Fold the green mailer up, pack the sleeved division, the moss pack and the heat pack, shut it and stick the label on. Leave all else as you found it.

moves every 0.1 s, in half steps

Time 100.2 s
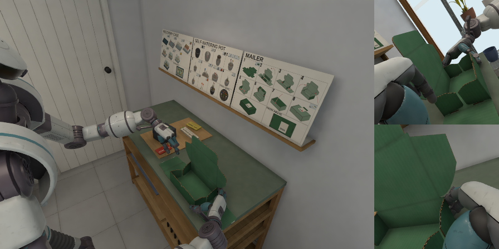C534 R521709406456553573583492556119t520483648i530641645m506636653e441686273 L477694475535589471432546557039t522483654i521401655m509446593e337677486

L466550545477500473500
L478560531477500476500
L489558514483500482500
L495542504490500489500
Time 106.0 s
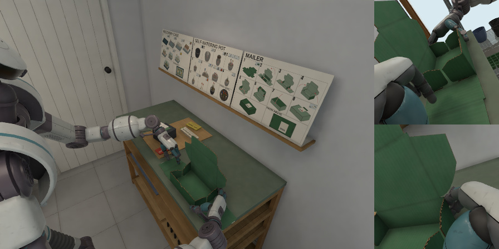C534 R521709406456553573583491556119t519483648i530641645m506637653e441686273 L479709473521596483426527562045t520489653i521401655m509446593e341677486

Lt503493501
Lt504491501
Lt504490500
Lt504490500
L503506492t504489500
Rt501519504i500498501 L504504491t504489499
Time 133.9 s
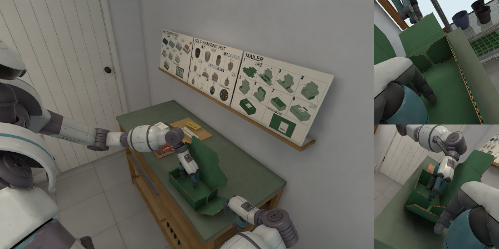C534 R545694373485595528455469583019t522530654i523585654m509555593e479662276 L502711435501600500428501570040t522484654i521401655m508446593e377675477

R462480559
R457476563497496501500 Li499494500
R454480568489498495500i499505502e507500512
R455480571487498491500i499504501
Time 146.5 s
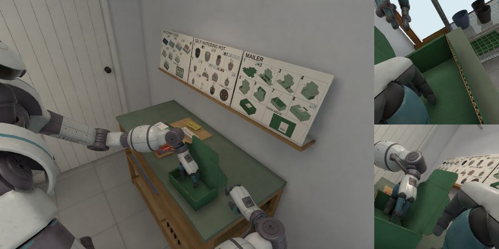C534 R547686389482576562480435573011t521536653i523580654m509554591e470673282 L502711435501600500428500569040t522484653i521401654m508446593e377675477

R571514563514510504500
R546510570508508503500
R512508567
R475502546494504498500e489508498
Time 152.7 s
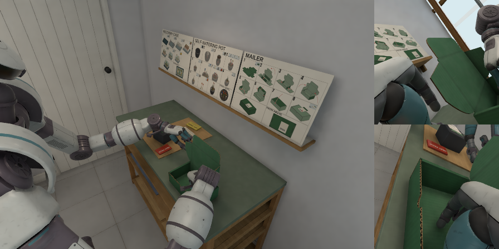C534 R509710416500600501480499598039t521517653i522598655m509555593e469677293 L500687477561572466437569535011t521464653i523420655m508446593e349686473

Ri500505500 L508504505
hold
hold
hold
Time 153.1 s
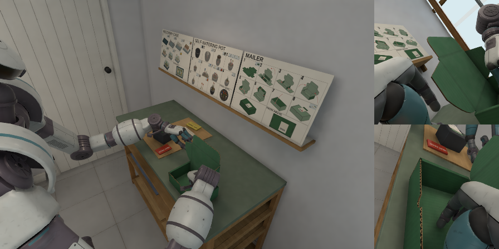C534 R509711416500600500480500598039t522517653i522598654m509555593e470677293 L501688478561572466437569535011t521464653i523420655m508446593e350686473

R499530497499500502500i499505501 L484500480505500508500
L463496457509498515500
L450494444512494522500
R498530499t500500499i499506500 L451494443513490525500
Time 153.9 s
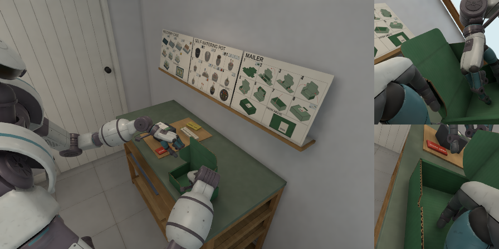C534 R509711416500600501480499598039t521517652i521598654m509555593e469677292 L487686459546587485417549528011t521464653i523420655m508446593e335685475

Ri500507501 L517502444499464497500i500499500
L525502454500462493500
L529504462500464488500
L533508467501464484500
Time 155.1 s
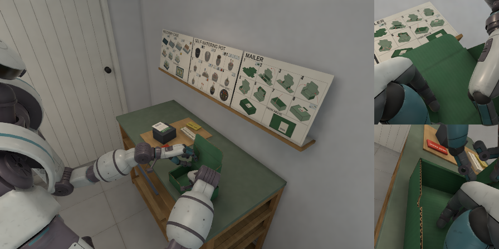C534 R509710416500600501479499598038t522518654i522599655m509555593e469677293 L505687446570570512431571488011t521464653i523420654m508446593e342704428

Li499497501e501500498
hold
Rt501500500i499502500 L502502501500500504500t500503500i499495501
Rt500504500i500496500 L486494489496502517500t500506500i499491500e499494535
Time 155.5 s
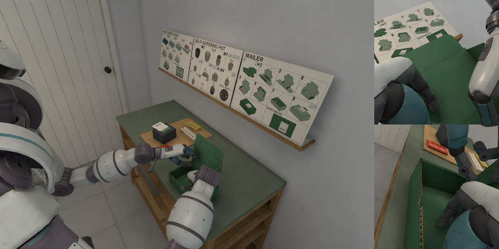C534 R509710416500600501479499598039t521517653i521599655m509555593e469677293 L505687446569571512430570488012t521464653i523419655m508446593e342704427

Rt500508500i501492500 L467484477495504530500t500509500i498487500e501486572
Rt500503500i500497500 L456482472495508537500t500511500i498484499e507482585
Rt501511499i502490499m500499497 L456488472497512538500t500512500i498483499e516480579
Rt501518498i502483498m500499496 L457494475497516538500t501512500i499483499e521478575
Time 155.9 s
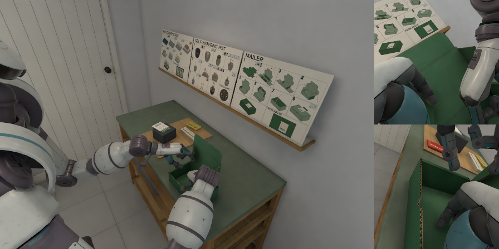C534 R509711417500600501479499598039t521517653i521597654m509555593e469677293 L496685441553585507416553490032t521476653i521401654m508446593e342701441

Rt502521497i503481497 L453494481497518538500t500509500i500492500e519474574
Rt501521497i502481497m500500496 L440494502498518537500t500505500i501501500e506472575
R498520499t501521497i502486498m500500496 L425492523497514534500i501506501e492470578
R497482501t501520497i501493499m500500496 L418494547497510534500e478468579
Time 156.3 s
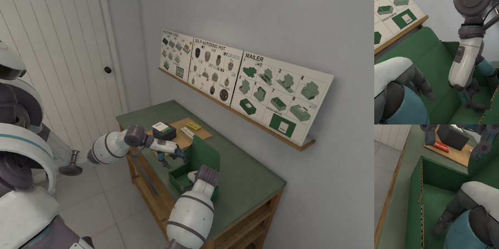C534 R509711415500600498480502598019t521527652i524578651m509554587e470677293 L483683439532595502405532499044t521485653i521396654m508446593e343696455

R497438501t502518497i501494499m500500496 L420492565497504531500
R501400491t500492502i498513503m500500503e519478493 L429486580500500526500i500501500
R499400476 L440490590499496523500
R500430467502500501500 L463494579498494518500
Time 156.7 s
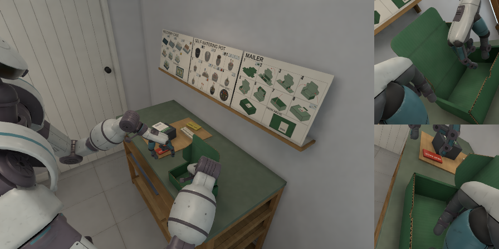C534 R509695414500600500479500598016t522533652i523584654m509554587e474674291 L468681454515599501401515499043t521485653i521399655m508446593e337689469

R502468478t499495501m500500503 L487500546
Rm500500503 L500504514
hold
Rm500501503
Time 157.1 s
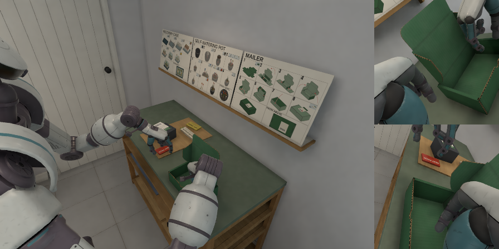C534 R509691411500600501480499598023t521528653i522588654m509554591e474672289 L466681460511599500401511497043t521485653i521399655m508446593e336687473

hold
R499494494 L497500508500498500500
R498480473503500499500 L496498533498494503500
R505468448507500500500 L500500562497490505500
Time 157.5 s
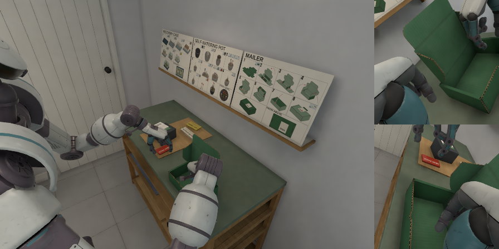C534 R509689409500600501479499598023t521528653i522588654m509555593e475671287 L466680463511599500401511496043t521485653i521399655m508446593e336686473

R518474421517500504500 L519502586495484504500
R535486406525500506500 L539504599492480502500
R550500404530500510500e449496413 L551504602492478502500
R559510416532496509500e448506440 L554504604492478502500
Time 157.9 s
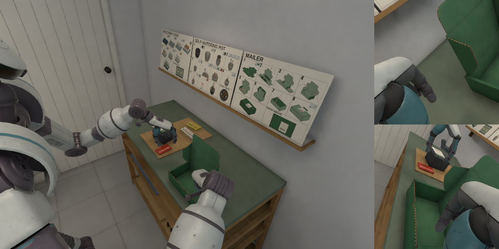C534 R515684393497599516480483596023t521528653i522588654m509555593e468668269 L472680481509599496402508483043t521485653i521399655m508446593e341683478

R559522441534492510500e459518476 L553506606493476500500
R560528462534490510500 L552504607494476498500
R561538480534488510500 L551508606494476501500
R565538495532488509500 L553504606494478501500
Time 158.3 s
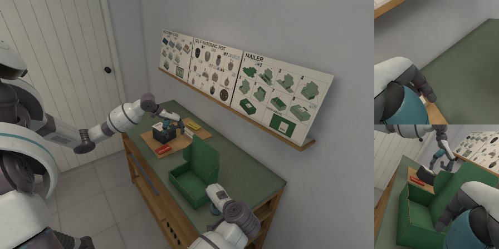C534 R526689384489591540475459588023t521528653i522588654m509555593e461673269 L482681502509599491406506467043t521485653i521399655m508446593e352680481

R572538511525488509500 L555502607494478498500
R576538530519488507500 L553506606494476498500
R582536550512488503500 L552506607494476498500
R583534563508490503500 L552504605496478500500
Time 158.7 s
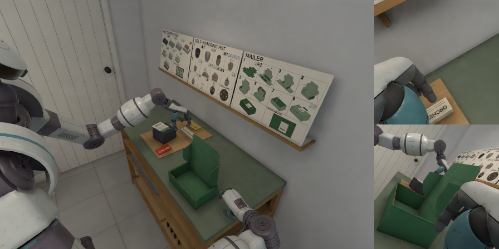C534 R541695390480583553471444577023t521528653i522588654m509555593e469675286 L493682524511598486412503452043t521485653i521399655m508446593e365674485

R582532569505490503500 L549504601496478500500
R568532572502488504500 L544504590496480500500
R542526579500484504500 L533502567496484500500
R511518586497480505500 L521500542500490500500
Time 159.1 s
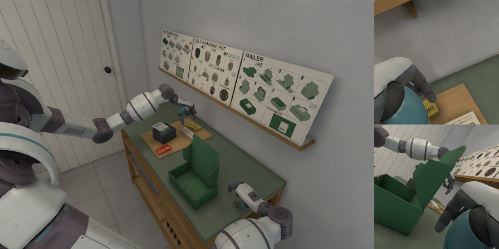C534 R554701405472579554466439572023t521528653i522588654m509555593e484669310 L501682541512598483419499441043t521485653i521399655m508446593e376666488

R478512593492476505500 L509500520
R455508595490474505500
R443506596490474508500
R439506591492476509500
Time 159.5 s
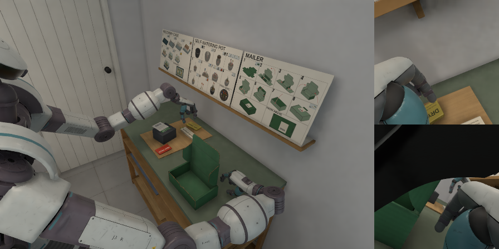C534 R547703423459580544456441568023t521528653i522588654m509555593e489663330 L502682544512598484420500440043t521485653i521399655m508446593e378665489

R433506585492478509500
R430506572493482507500
R434504550494488506500e482512524
R445504526495492504500e483520501
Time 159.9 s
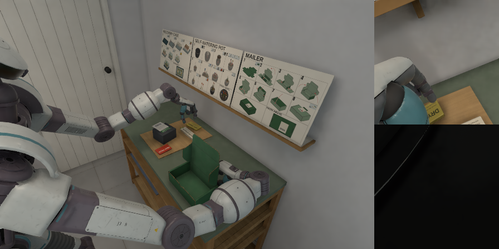C534 R533705438450580534451441565023t521528653i522588654m509555593e487663342 L502683544512598484420500440043t521485653i521399655m508446593e378665489

R462502507e486520489
R479504496
hold
R497502498
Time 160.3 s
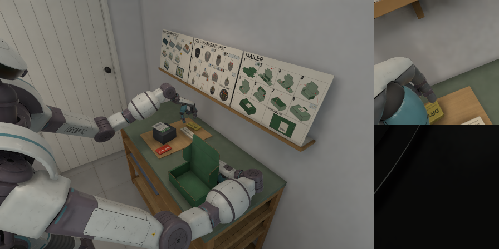C534 R527705438449580532450442564023t521528653i522588654m509555593e485666340 L503682544512598484420500440043t521485653i521399655m508446593e378665489

hold
hold
hold
hold
R500498500 L498500499
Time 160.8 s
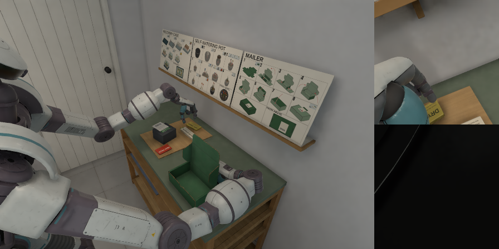C534 R527705438448579532450442564023t521528653i522588654m509555593e485666340 L502682544512598484420500440043t521485653i521399655m508446593e378665489

R498496499 L495500497
hold
hold
hold
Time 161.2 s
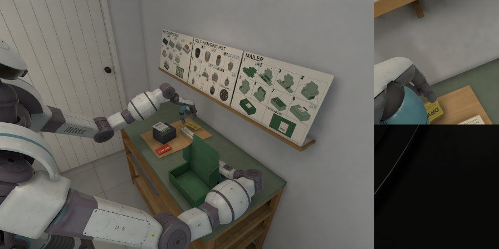C534 R527704438449579532450442564023t521528653i522588654m509555593e485666339 L502682544512598484420500440043t521485653i521399655m508446593e377666488

hold
L501540506498502499500
L502580511498506499500
L502604508
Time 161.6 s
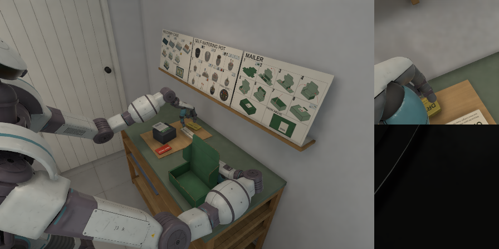C534 R527705438448579532451442564023t521528653i522588654m509555593e485666339 L502692545512598483419500442043t521485653i521399655m508446593e377667487

L501592506
L500576500
L499562497
L499542497
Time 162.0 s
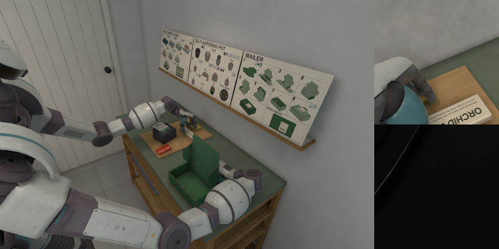C534 R527704438449579532450442564023t521528653i522588654m509555593e485666339 L502707545512598483419500442043t521485653i521399655m508446593e376670484

L498528499500500500500
L499512502
hold
L500502500
hold
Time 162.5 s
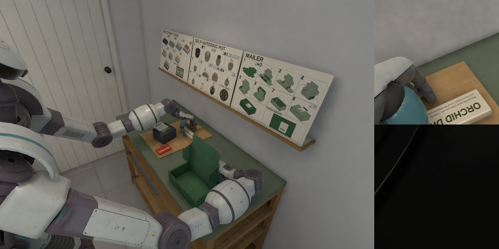C534 R527704438448579532450442564023t521528653i522588654m509555593e485666339 L502710545512598483419500442043t521485653i521399655m508446593e376671483

Lt500499500i500502500
Lt500495500i500505500
L500498500
Lt500496500i500505500
Lt500496500i500505500
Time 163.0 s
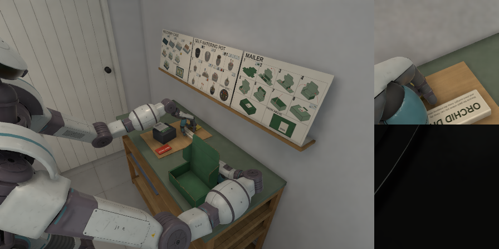C534 R527704438448579532450442564023t521528653i522588654m509555593e485666339 L502709545512598483419500442036t521481653i522404655m508446593e376671483

Lt500496500i500505500
Lt500496500i500505500
Lt500496500i500506500
Lt500496500i500506500
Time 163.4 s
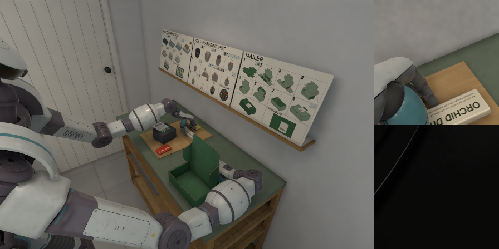C534 R527704438448579532450442564023t521528653i522588654m509555593e485666339 L502709545512598483419500442029t521477653i522410655m508446593e376671483

Lt501496500i501506500
Lt500499500i500503500
Lt501493499i501508499m500500498
Lt501488498i502513497m500501496
Lt501486497i502514496
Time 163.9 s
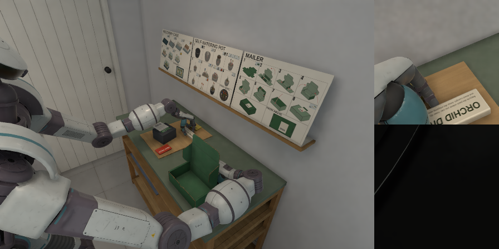C534 R527705438448579532450442564023t521528653i522588654m509555593e485666339 L502710545512598483419500442025t521475653i523414655m509446590e376671483

Lt501484497i502516496m500500496
Li502515497m500500496
Lm500500496
Lm500500496
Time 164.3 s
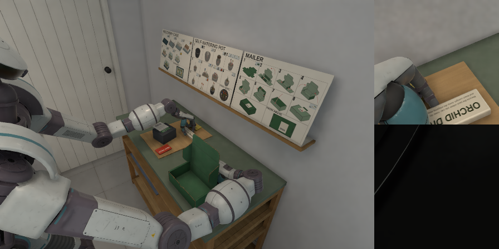C534 R527704438448579532450442564023t521528653i522588654m509555593e485666339 L502710545512598483419500442024t521474653i522414655m509446585e376671483

hold
Lm500500496
hold
Lm500499497
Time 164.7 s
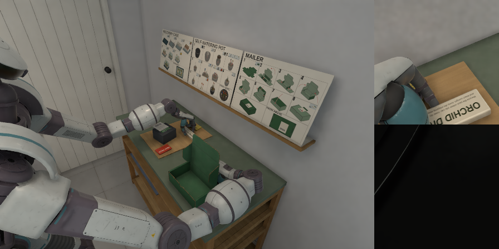C534 R527704438448579532450442564023t521528653i522588654m509555593e485666339 L502710545512598483419500442024t521475653i522414655m509446581e376671483

hold
hold
Lm500499498
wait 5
L500472500
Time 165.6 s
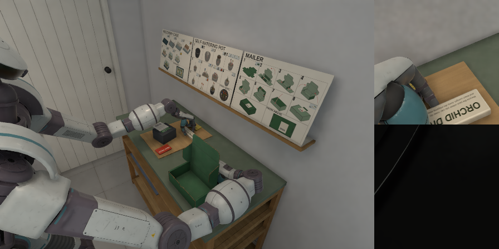C534 R527704438448579532450442564023t521528653i522588654m509555593e485666339 L502710545512598483419500442025t521475653i522414655m509444578e376671483

L500442500
L501412503
L499406497
L494406487
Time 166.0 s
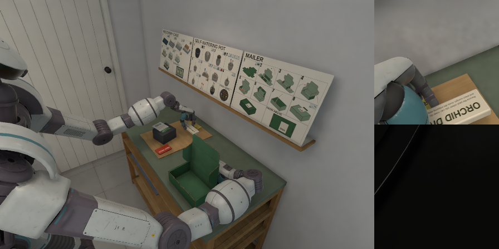C534 R527704438448579532450442564023t521528653i522588654m509555593e485666339 L502695545513598483419500442025t521474653i522414655m509444578e376668486

L488416474
L474446448
L463472424
L455494404
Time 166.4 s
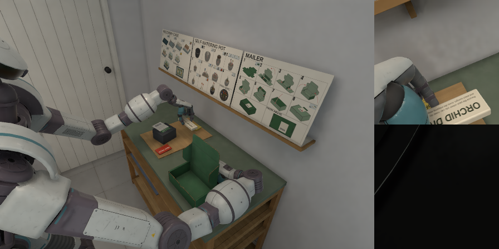C534 R527705438448579532451442564023t521528653i522588654m509555593e485666339 L498682535513598483419501442025t521474653i522414655m509444578e372670486

L452500398
L451504395
L451506395
L452506393
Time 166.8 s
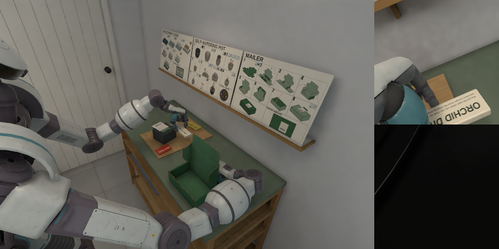C534 R527704438448579532451442564023t521528653i522588654m509555593e485666339 L488682515513598484419501442025t521474653i522414655m509444578e361680479

L452506393
L452506393497500501500
L449506394
L449506394
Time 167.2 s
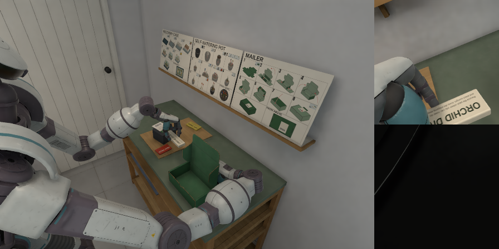C534 R527704438448579532451442564023t521528653i522588654m509555593e485666339 L478683493514598483419501441025t521474653i522414655m509444578e351687471

L451506395499500502500
L452506393
L454506394
L468506394498500503500
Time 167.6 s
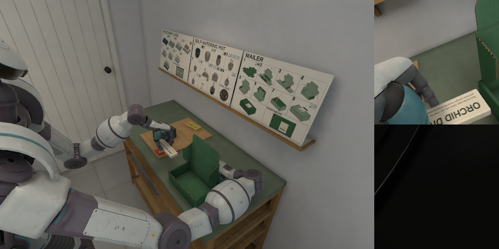C534 R527704438448579532451442564023t521528653i522588654m509555593e485666339 L468683472514598484419501441025t521474653i522414655m509444578e343693461

L487510394
L514512397499500502500
L534514398
L551514399
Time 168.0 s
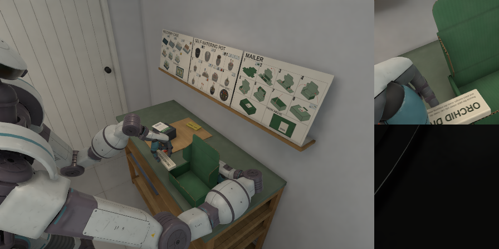C534 R527704438448579532450442564023t521528653i522588654m509555593e485666339 L470686451513598483420500441025t521474653i522414655m509444578e346697451

L557512401e561508454
L562508407e564494489
L570502417t503484497e572480520
L577502436e577468543
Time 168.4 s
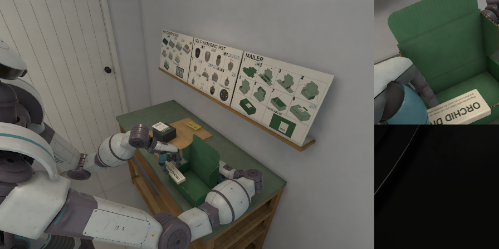C534 R527704438448579532450442564023t521528653i522588654m509555593e485666339 L483687432512598483420500441025t521474653i522414655m509444578e360697448

L581502455e580462549
L584500480e575460546
L583502496e571458545
L574504510e555464536
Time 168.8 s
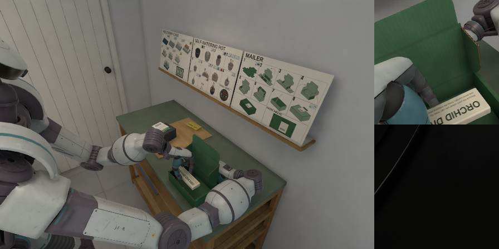C534 R527705438448579532450442564023t521528653i522588654m509555593e485666339 L500688426512598484420500441025t522474653i522414655m509444578e376688457

L559516512e535470530
L536536511e509488515
L518554509e487502506
L504572505e470516495
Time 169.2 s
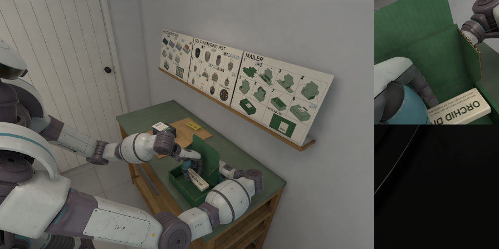C534 R527705438448579532450442564023t521528653i522588654m509555593e485666339 L508694428512598483419500441025t522474653i522414655m509444578e380685460

L501576503t500485498e468518491
L500568500e472516492
L499554502e478512493
L500534500e484508495
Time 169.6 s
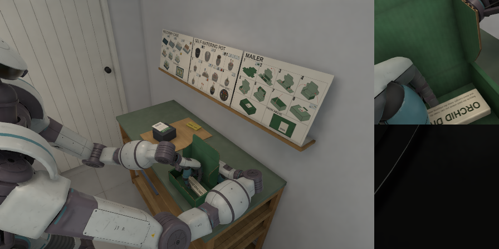C534 R527705438448579532450442564023t521528653i522588654m509555593e485666339 L508708428512598483419500441025t521474654i522414655m509444578e375688458

L500520500e491504496
L500510500
hold
hold
